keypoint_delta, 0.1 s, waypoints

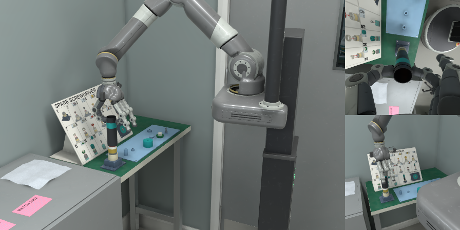R -262 699 1853, 1 100 0, 92 -1 -38, 38, tips 0 -31 158, 30 95 176, 0 30 159, -30 99 175. Base. Camera 899, 0 34 94, 100 0 0

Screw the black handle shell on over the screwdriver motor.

R502506501509499495483501505t500509496i500500500m500485494r500500500 B501500500
